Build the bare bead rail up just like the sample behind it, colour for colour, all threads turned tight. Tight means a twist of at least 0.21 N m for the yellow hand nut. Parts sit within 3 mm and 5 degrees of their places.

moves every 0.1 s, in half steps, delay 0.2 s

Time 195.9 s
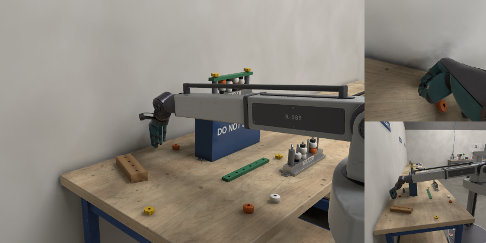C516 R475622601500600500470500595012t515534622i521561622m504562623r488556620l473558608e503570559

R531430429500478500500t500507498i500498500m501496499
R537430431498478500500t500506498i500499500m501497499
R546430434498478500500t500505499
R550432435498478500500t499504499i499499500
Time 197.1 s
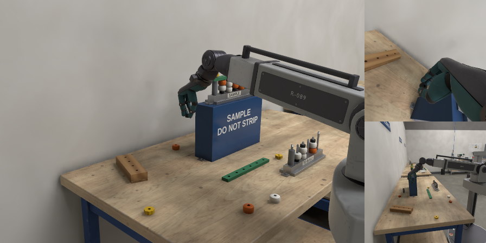C516 R510579563499600501429499571014t515533622i521561622m504562623r488556620l473557608e545534526

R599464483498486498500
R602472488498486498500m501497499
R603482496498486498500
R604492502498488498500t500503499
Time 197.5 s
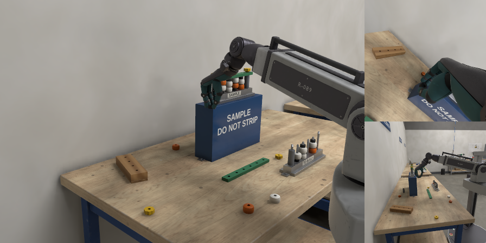C516 R531570558500600501421499562013t515533622i521561622m503562624r488556620l473557608e564527522

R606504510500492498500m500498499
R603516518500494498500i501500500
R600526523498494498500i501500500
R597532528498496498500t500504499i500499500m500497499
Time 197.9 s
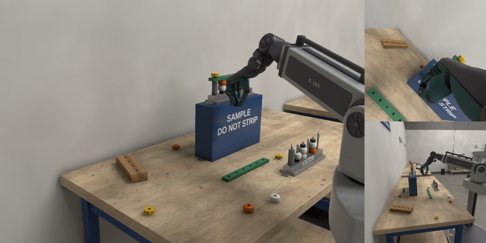C516 R554569558499600501417499555014t515533622i521561622m504562624r488556620l473557608e584525522

R595536528500496498500
R593538529t500505499
R592540525500496498500
R594540522500496498500
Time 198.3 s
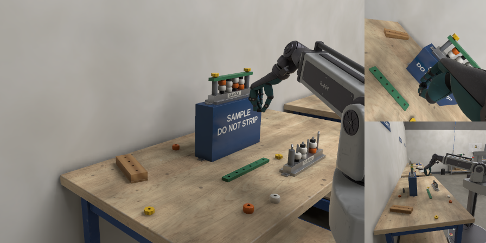C516 R576576564499600500415499552014t515533622i521561623m504562624r488556620l473557608e603531528

R596538520500496498500
R597536516500496498500t500503499
R598534511500494498500m501498499
R597532507500494498500t500502499i499500500
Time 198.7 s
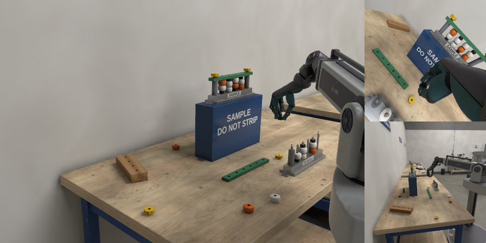C516 R597585569499600500413499549013t515534622i521561623m504562624r488556620l473557608e620538533

R591530505500492498500
R578530503500492498500t500503499
R551526502500494498500t500506498i500498500m500497499
R524520499500494498500t500508497i500497499m500496498
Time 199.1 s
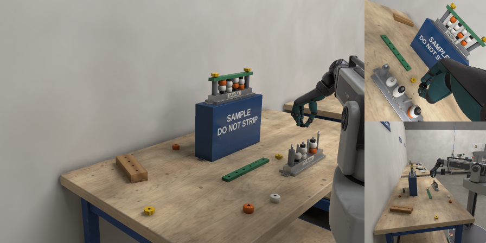C516 R619592570499600500410499544014t515533622i521562623m504562623r488556620l473557608e638543536

R508512498
Rt500506498
Rt500508498i500496500
R498498500m500495498
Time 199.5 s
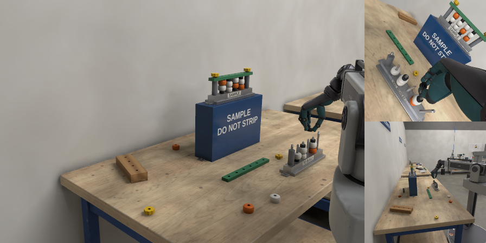C516 R624596570499600500409499541013t515534622i521562622m504562623r488556620l473557608e644547538

hold
Ri500496499
R496498499
hold
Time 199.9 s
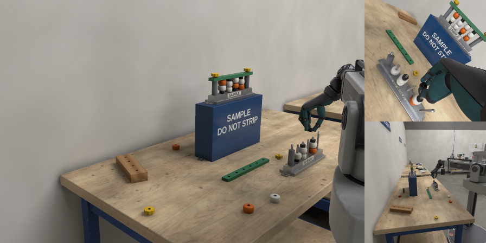C516 R624596570500600500409500541013t515534622i521561623m504562623r488556620l473557608e644547538

hold
Rt501509497
Ri499496499
Rt501510496
R495508495i499495499
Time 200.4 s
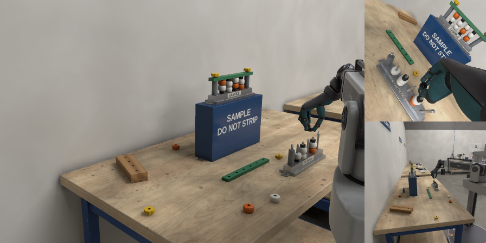C516 R624596570500600500409500541013t515534622i521561622m504562623r488556620l473557608e644547538

R491524483i500495499
R492530481i500494499
R496524489
R496518501t500510497
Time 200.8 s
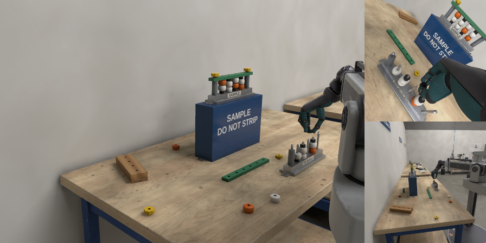C516 R623598569500600500409500541012t516535621i521562623m504562623r488556620l473557608e643549536

R493516507
R495512507
R498508500t500509497i500496499
Rt500508497i500497499m501495499
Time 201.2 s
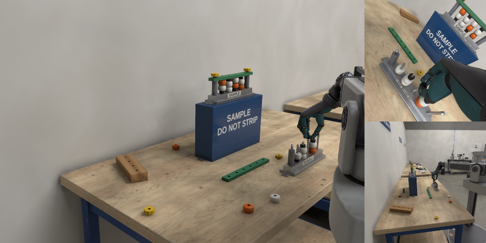C516 R623603568500600500409500541012t515534622i521561622m504562623r488556620l473557608e643553536

R498502498m501496499
R498500500t500507498
Rt500506498i499498500
hold
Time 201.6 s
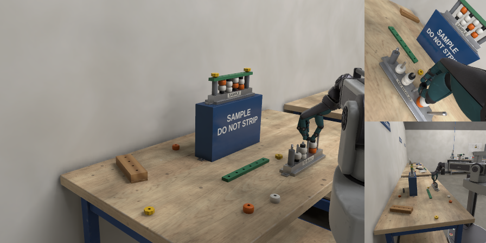C516 R623604568500600500409500541012t515534622i521561622m504562623r488556620l473557608e643554536

R498506500t500506498m500497499
R498518498m500496498
R498532498
R498544500t500507498
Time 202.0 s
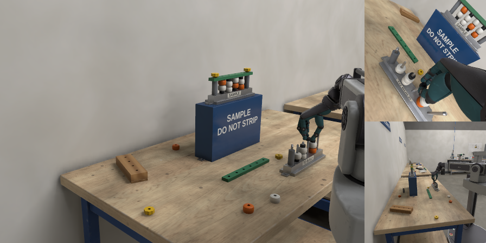C516 R623605568500600500409500541013t515534622i521561622m504562623r488556620l473557608e643554536

R498546500
R498542500t500509497i500497499m500496499
R498534500t500504499i500498500m500498500
R498524500t500499500i500499500m501500500
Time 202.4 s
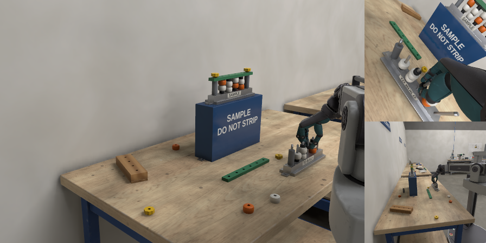C516 R623614568499600500409500541013t515534622i521561622m504562623r488556620l473557608e643561536

R498512498i500501500m500500499r500501500l500501500
R498504498t500499500m500501499
Rt500499500r500502500l500502500
Rt500499500i500502500m500502500r500502500l500502500
